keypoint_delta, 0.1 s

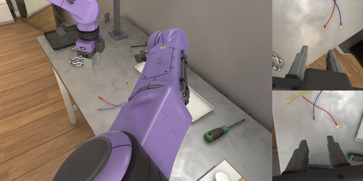R 83 455 368, 0 100 0, 64 1 77, 40. L -132 462 555, 0 100 0, -28 0 -96, 41. Camera 1431, 4 72 69, 100 -5 0

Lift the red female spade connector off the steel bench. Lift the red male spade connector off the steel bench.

R507509506488501517515500486 L519547471487500506515500493
